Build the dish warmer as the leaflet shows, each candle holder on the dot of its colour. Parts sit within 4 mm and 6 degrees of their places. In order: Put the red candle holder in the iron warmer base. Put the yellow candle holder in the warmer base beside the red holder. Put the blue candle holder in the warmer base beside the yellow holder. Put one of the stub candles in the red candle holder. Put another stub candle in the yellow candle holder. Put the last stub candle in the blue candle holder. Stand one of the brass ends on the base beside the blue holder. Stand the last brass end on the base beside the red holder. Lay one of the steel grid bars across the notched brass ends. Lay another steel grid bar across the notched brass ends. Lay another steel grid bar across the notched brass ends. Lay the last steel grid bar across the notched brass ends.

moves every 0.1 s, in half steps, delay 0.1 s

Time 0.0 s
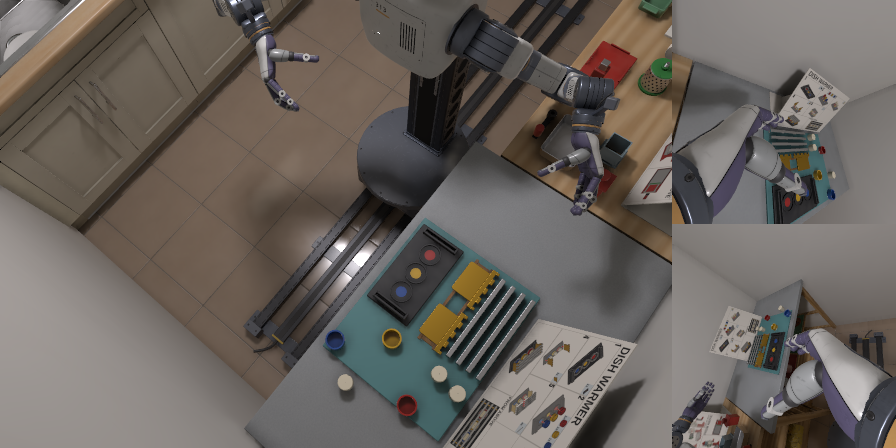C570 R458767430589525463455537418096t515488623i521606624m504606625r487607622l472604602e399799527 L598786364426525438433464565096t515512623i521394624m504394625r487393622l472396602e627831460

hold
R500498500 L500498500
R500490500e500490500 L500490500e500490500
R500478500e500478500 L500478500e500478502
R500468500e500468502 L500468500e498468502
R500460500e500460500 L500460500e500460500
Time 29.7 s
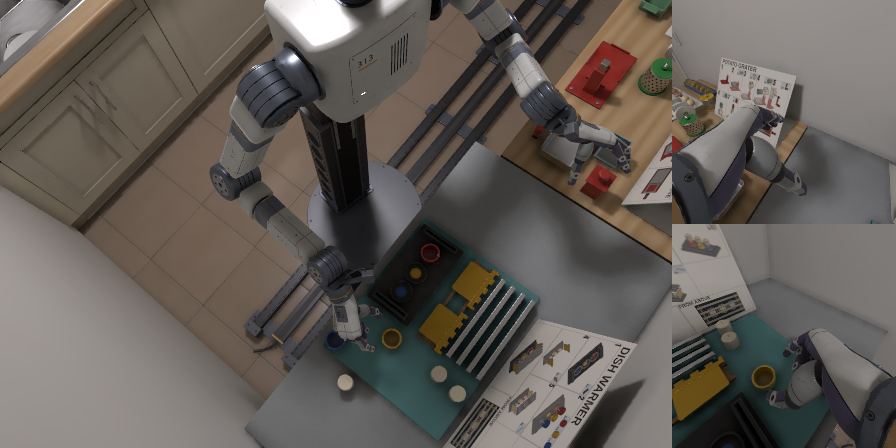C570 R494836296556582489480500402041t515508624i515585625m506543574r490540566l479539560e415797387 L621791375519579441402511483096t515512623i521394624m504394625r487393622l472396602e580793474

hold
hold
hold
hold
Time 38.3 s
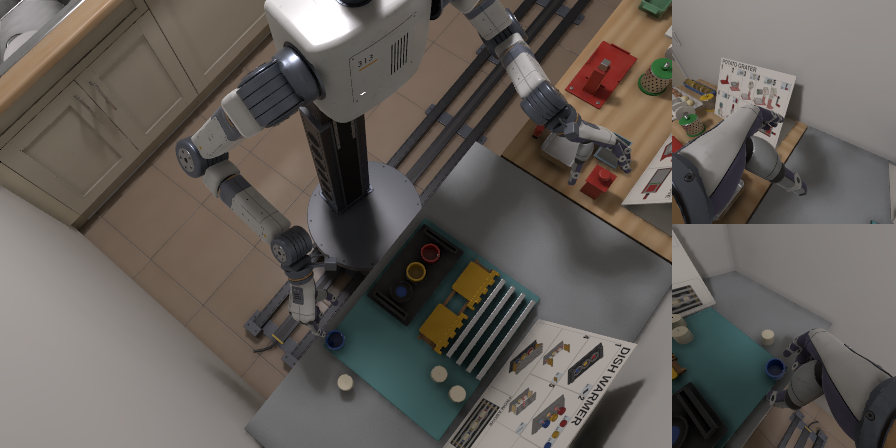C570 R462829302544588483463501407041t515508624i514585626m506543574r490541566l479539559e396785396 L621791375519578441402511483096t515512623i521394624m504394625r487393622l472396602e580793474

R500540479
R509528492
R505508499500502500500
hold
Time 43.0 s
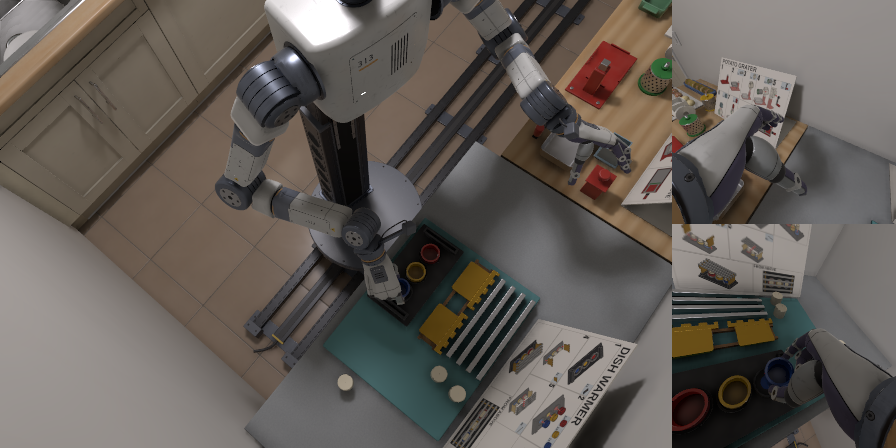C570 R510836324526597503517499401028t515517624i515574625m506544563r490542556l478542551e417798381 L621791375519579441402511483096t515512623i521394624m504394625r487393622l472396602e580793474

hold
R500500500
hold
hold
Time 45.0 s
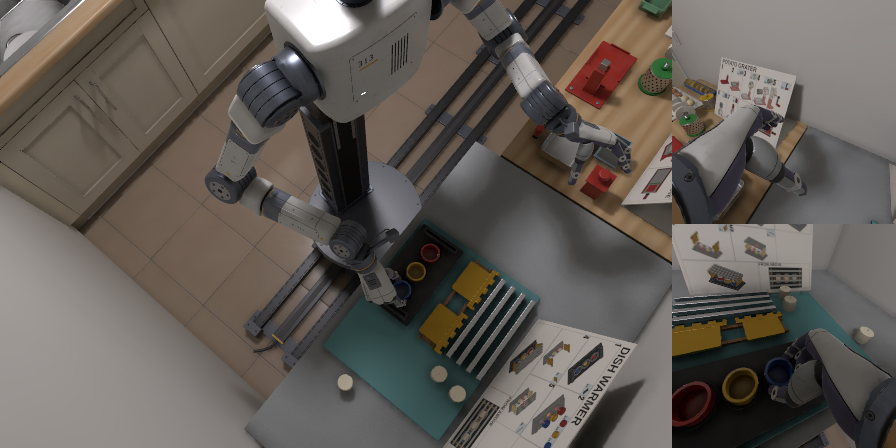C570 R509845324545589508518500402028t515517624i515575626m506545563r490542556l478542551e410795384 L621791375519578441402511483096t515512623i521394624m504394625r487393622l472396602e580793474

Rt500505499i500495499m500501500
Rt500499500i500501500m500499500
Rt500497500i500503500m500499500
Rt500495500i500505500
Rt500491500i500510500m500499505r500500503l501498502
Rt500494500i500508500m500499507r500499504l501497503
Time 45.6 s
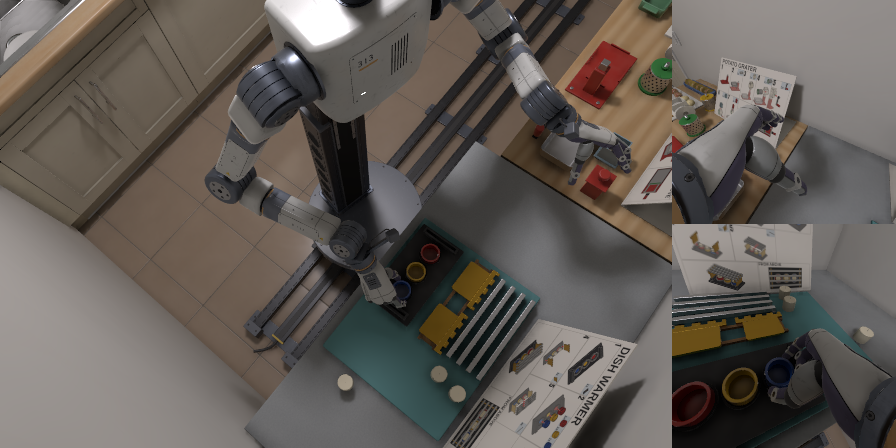C570 R509844324545589508518500402034t515513624i515579626m506544563r490542556l478542551e410795384 L621791375519578441402511483096t515512623i521394624m504394625r487393622l472396602e580793474

Rt500497500i500504500m500499507r500498507l500498505
R500496500t500501500m500500506
R499476502t500501500m500501505r500499505l500500502
R498452496r500500502l501500502
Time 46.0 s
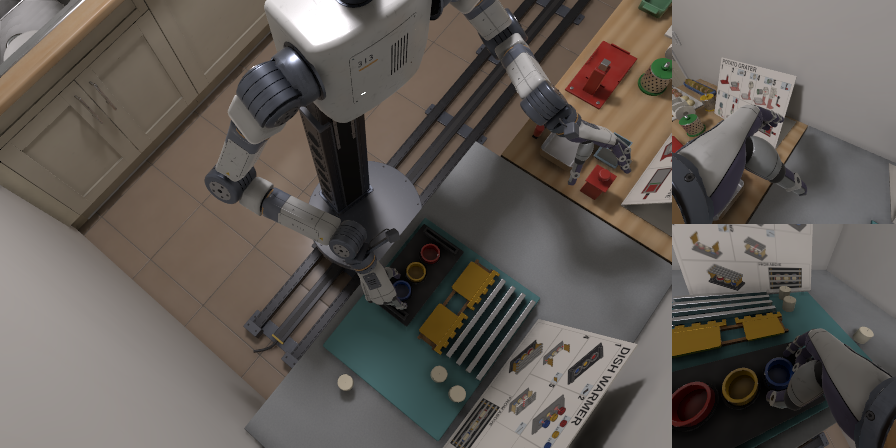C570 R509844324545589508518500402041t515508624i515585626m506543572r490540563l478539556e410795384 L621791375519578441402511483096t515512623i521394624m504394625r487393622l472396602e580793474

R497434477501502498500r500500502e488490468
R498428455500506496500l501500502e493490452
R504450426502508492500l500500502e510494446
R509480404502510489500e525500445
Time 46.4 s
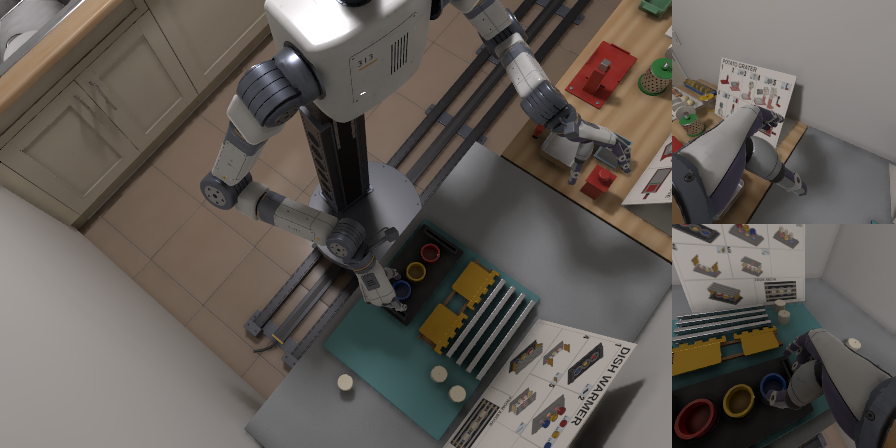C570 R509830317547588507515499401041t515509624i515585626m506544574r490540566l479539558e409793376 L621791375519578441402511483096t515512623i521394624m504394625r487393622l472396602e580793474

R514494395502510489500
R513494394502512489500
R513494394500512488500
R514496395500512488500
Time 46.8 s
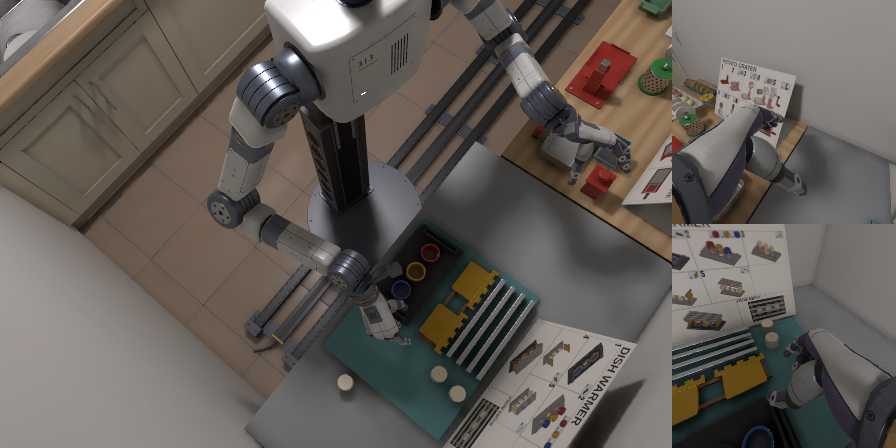C570 R512828294555584504507500400041t515509624i515585626m506544574r490540566l478539559e417793364 L621791375519579441402511483096t515512623i521394624m504394625r487393622l472396602e580793474

R522506402502512489500
R529520413501510491500
R534532446499506495500
R533536480
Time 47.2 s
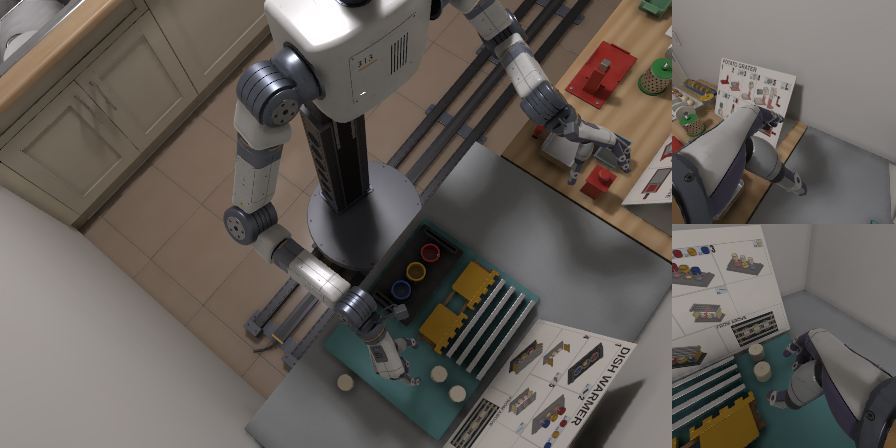C570 R518830274561579500500501400041t515509624i515585626m506544574r490540566l478539559e428794355 L621791375519579441402511483096t515512623i521394624m504394625r487393622l472396602e580793474

R520524498
hold
hold
hold
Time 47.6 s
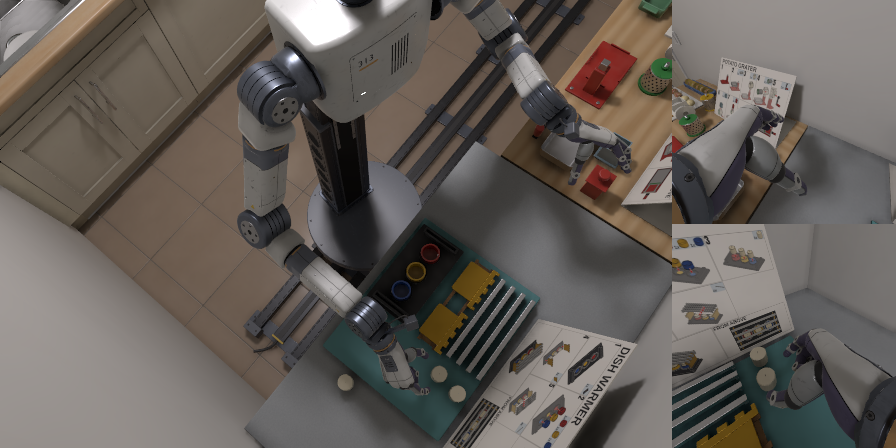C570 R521834273561579499499500400041t515509624i515585626m506544574r490540566l478539559e432795355 L621791375519578441402511483096t515512623i521394624m504394625r487393622l472396602e580793474

R500502500
hold
hold
hold
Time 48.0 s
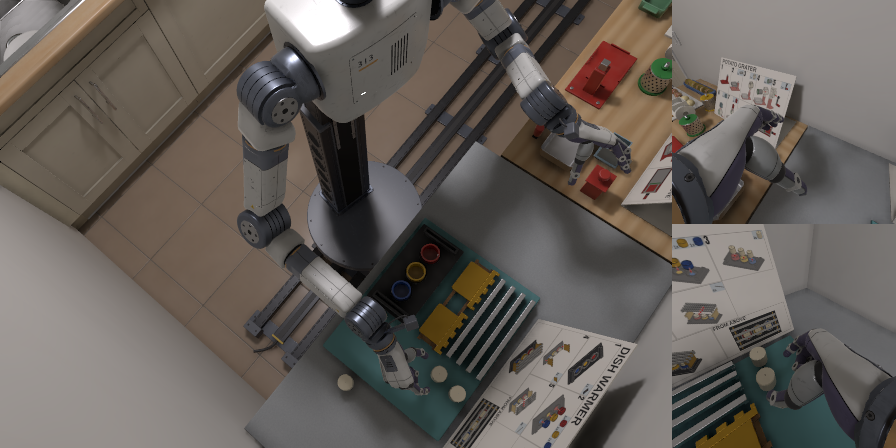C570 R521834273561579499499500400041t515509624i515585626m506544574r490540566l478539559e432795355 L621791375519578441402511483096t515512623i521394624m504394625r487393622l472396602e580793474

R512514500t500504500i500496500
R523530500501500498500
R530538501t500504500i500496500
R530538501t500501500
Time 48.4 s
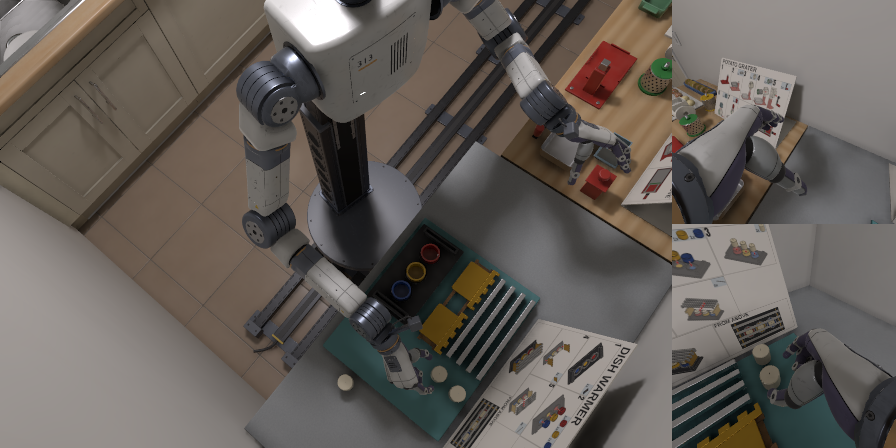C570 R525840273562579500499501400036t515512624i515581626m506544574r490540566l478539559e436796356 L621791375519579441402511483096t515512623i521394624m504394625r487393622l472396602e580793474

R525532501t500506499i501493499m500500499r500500499l501500499
R519524499t500502500i500497500m500499500r500501500l501500500
R509514501t501509499i501490499m500500498r500500498l500500499
Rt500499500i500503500m500500501r500500501l500500501
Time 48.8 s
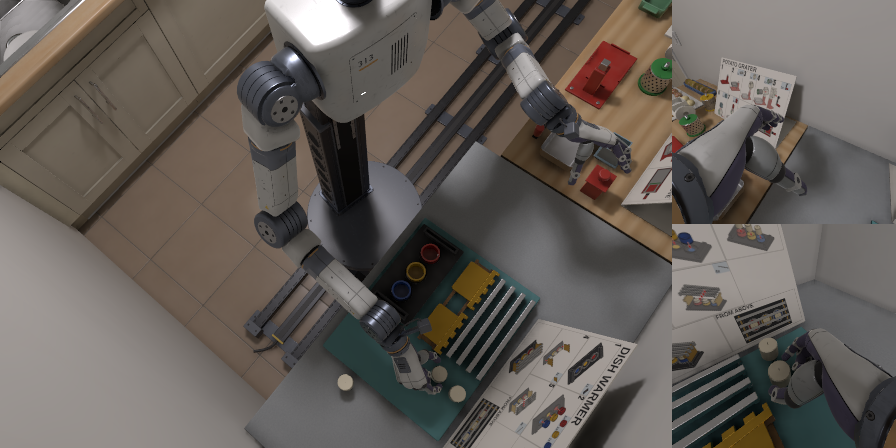C570 R530845273562579500499500400028t515517624i515576625m506543574r490540565l479539559e442797356 L621791375519578441402511483096t515512623i521394624m504394625r487393622l472396602e580793474

hold
R500500500r500500501
Rt500504500i500496500
Ri500495500
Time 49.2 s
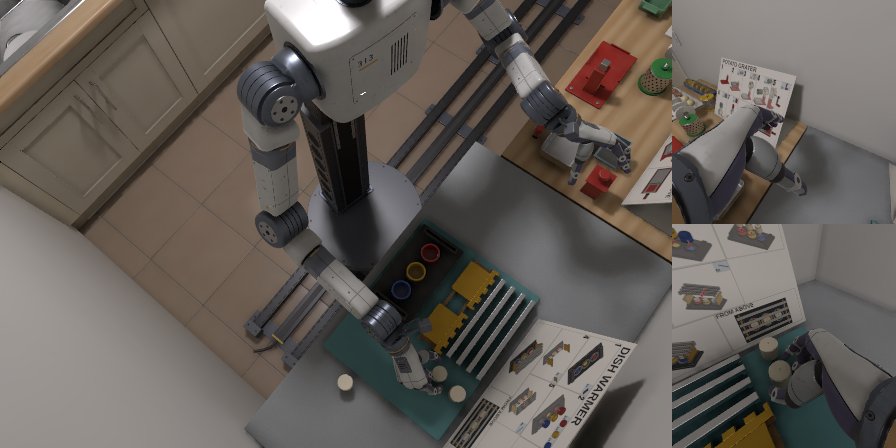C570 R530845273562579500499500400030t515516624i515578625m506544574r490540566l479539560e442797356 L621791375519578441402511483096t515512623i521394624m504394625r487393622l472396602e580793474

hold
Rt500504500i500496500
Ri500496500
Rt500503500i500496500
Rt500499500i499500500
Rt500506499i500494499m500500499r500500499l500500499
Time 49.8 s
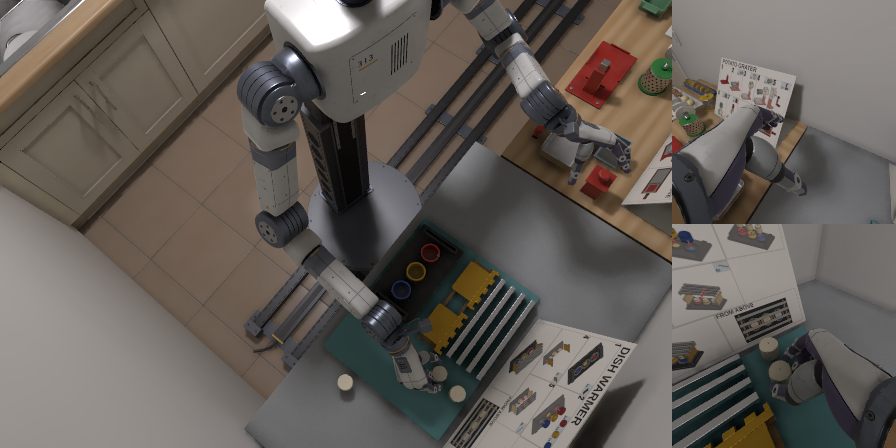C570 R530845273562579500499500400022t515521624i515572625m506544574r490540566l479539560e442797356 L621791375519578441402511483096t515512623i521394624m504394625r487393622l472396602e580793474

Rt501512498i502488498m500500497r500500497l501500497
Rt501517496i502484496
R500496500m500500497r500500497l501501497e494496494
R500480500t501517496i502484496m500500497r500500497l501500497
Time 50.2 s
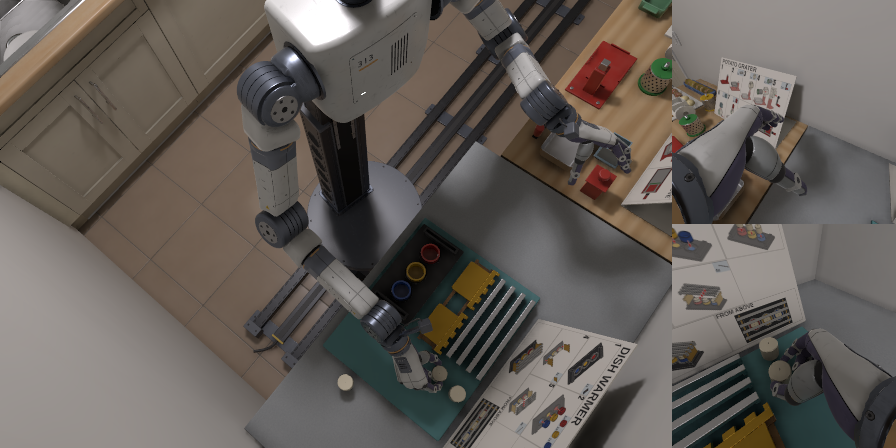C570 R530845273562579500499501400019t515523624i515570625m506544572r490540564l479539557e441796355 L621791375519578441402511483096t515512623i521394624m504394625r487393622l472396602e580793474

R500460500m500500497l500500498
R499436502m500500497r500500497l500500498
R499422509497498501500m500500497r500500497l500500498
R502434540488496500500
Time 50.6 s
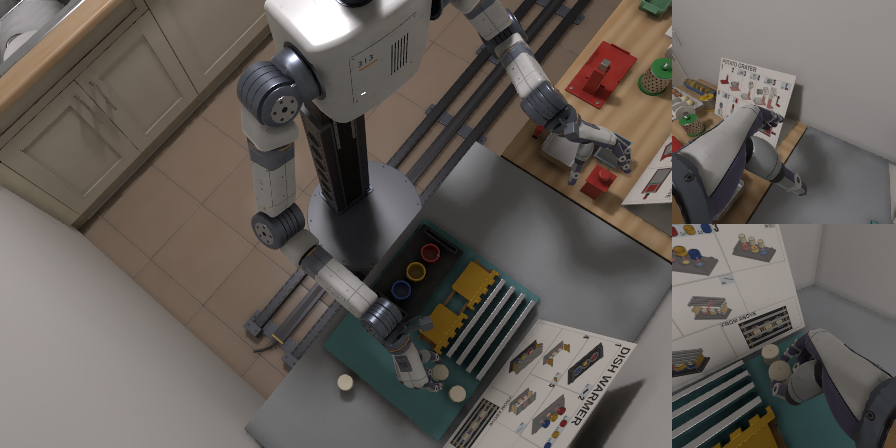C570 R529834273562579499499500400019t515523624i516570625m506544568r490540560l479539554e438796355 L621791375519578441402511483096t515512623i521394624m504394625r487393622l472396602e580793474

R505460572479494500500m500500497r500501497l500501498
R506488594474492501500
R505510600474490501500m500500497
R505520602476488502500
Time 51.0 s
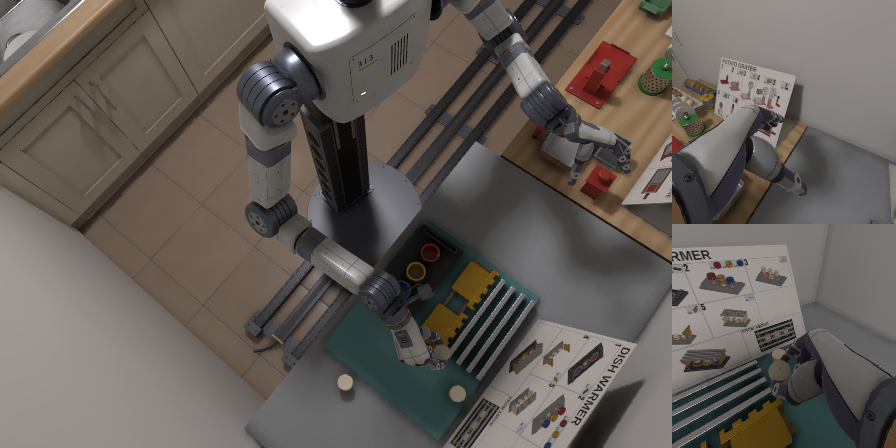C570 R530828289561578490504484401019t515523624i516570625m507544565r490541557l478540552e433801371 L621791375519578441402511483096t515512623i521394624m504394625r487393622l472396602e580793474

R504518601480488502500m500501498r500501499l500501499e478510586
R503508599488488505500
R502502600498486508500
R501494598506484513500t502517496r499502499
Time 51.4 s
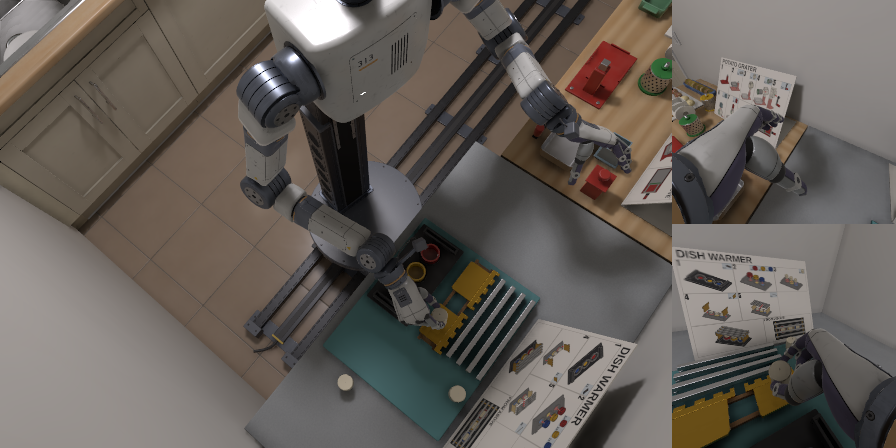C570 R531830311560579486513473405020t515523624i516570625m506545563r490542556l478541551e428802388 L621791375519578441402511483096t515512623i521394624m504394625r487393622l472396602e580793474

R501488598512482516500
R502482593518482517500
R500482592522484517500e483496490
R499492590522484517500
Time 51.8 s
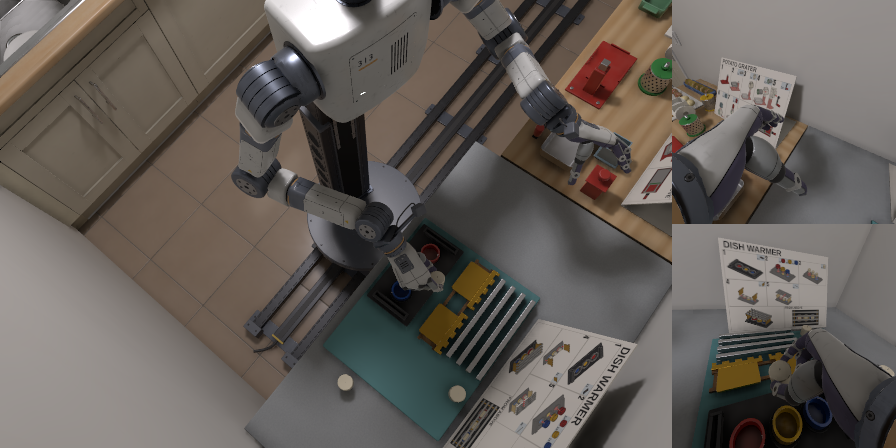C570 R531827333551586501528485405019t515523624i516570625m506545562r490543556l478541551e423800389 L621791375519578441402511483096t515512623i521394624m504394625r487393622l472396602e580793474

R500506583521484516500
R500526556514488512500
R499538525508494507500
R500528507
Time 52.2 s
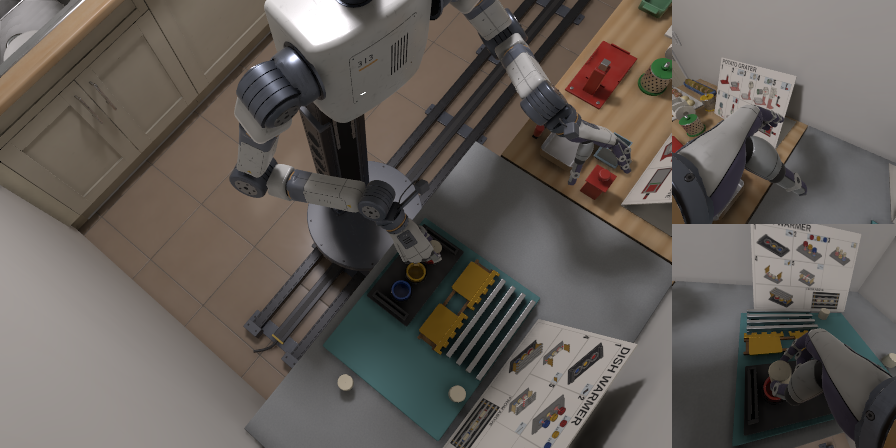C570 R530831348541590516537499407019t515523624i516570625m506545562r490543556l478541551e423800390 L621791375519578441402511483096t515512623i521394624m504394625r487393622l472396602e580793474

hold
hold
hold
R498506499
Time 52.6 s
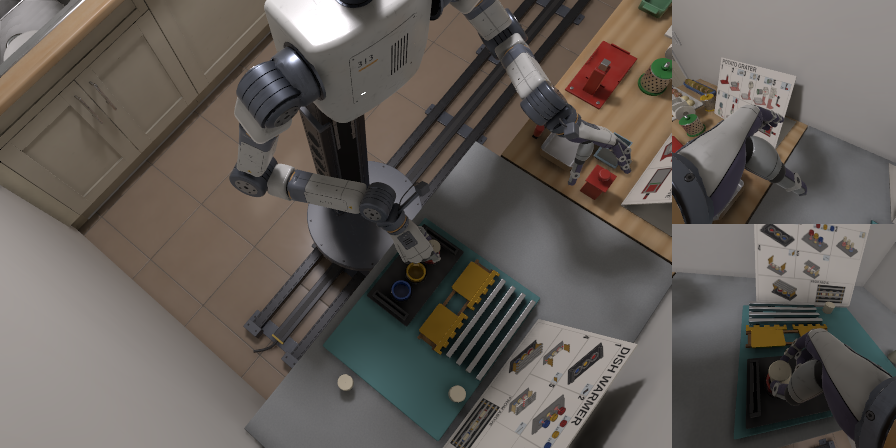C570 R530833348540590517538500407019t515523624i516570625m506545562r490543556l478541551e423800390 L621791375519578441402511483096t515512623i521394624m504394625r487393622l472396602e580793474

R499510497
R501512498
R502510501
R503508502501500498500
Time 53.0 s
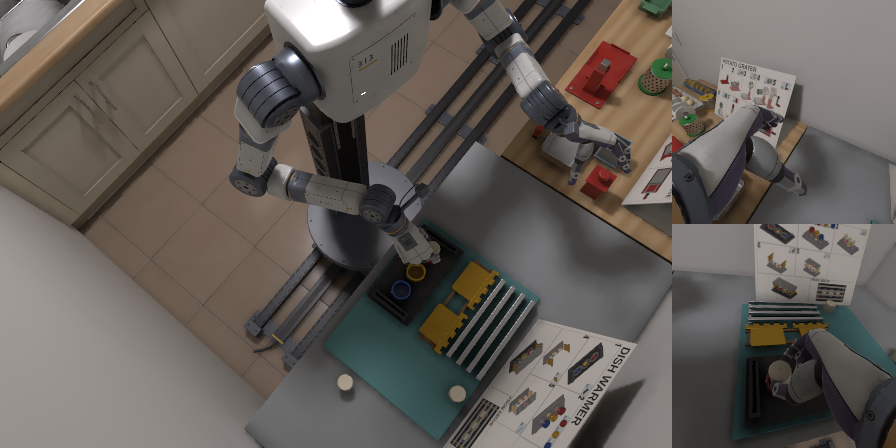C570 R530835348540590517538500407019t515523624i516570625m506545562r490543556l478541551e423800391 L621791375519579441402511483096t515512623i521394624m504394625r487393622l472396602e580793474

R505506503503500495500
R500508500505500487500
R492514498508500479500
R489518496509500477500
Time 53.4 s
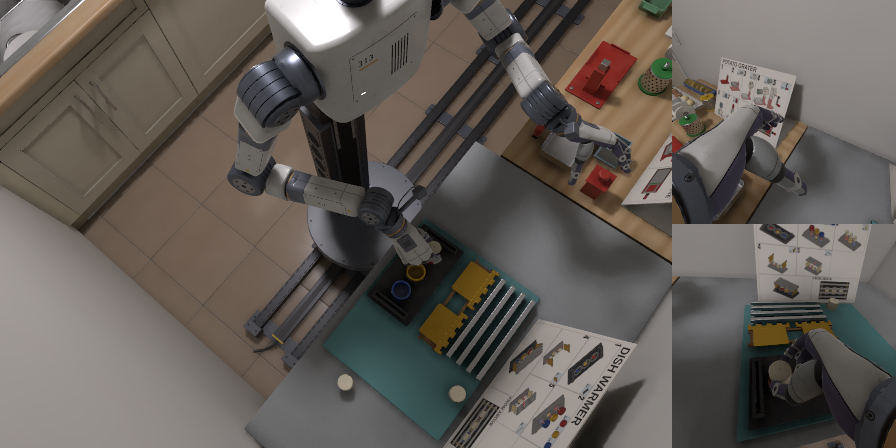C570 R531837348549585520538500407019t515523624i516570625m506545562r490543556l478541551e419799391 L621791375519578441402511483096t515512623i521394624m504394625r487393622l472396602e580793474

R489516496508500482500
R493518496505500487500
R498514496502502492500
R498510499
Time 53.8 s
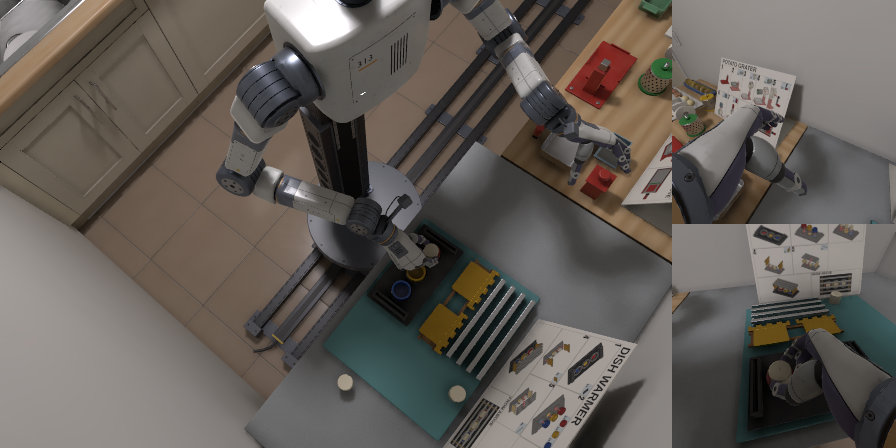C570 R529841348557579523538500407019t515523624i516570625m506545562r490543556l478541551e415798390 L621791375519578441402511483096t515512623i521394624m504394625r487393622l472396602e580793474

hold
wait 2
Rt501509498i501492498
Rt499500500i500499500
Rt500498500i500502500
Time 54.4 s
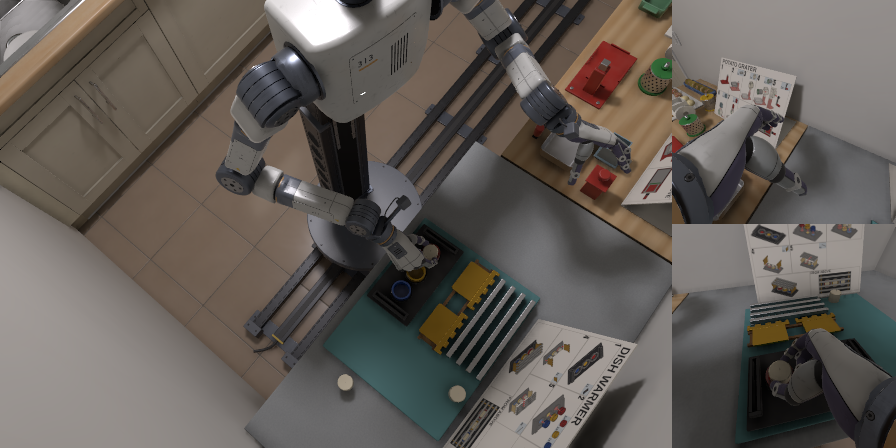C570 R529841348557578523537500407020t516523624i516571625m506545562r490543556l478541551e415798391 L621791375519578441402511483096t515512623i521394624m504394625r487393622l472396602e580793474

Rt500496500i500504500
Rt500493500i500507500m500499503r500499502l500499501
Rt500493500i500507500m500499507r501496503l501497503
Ri500504500m500498507r500499505l501498505
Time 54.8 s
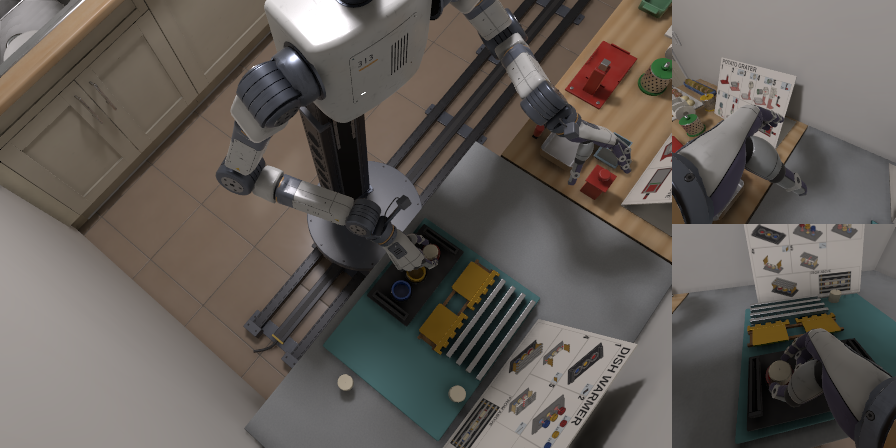C570 R529841348557578523537500407028t515517624i516576625m506544564r490542557l478541551e415798391 L621791375519578441402511483096t515512623i521394624m504394625r487393622l472396602e580793474

Rt500498500m500500506r500499504
R500488500i499500500m500500505r500501505
R497464498r500499505l500501503
R485444489500502500500m500500503l500500504e480490482
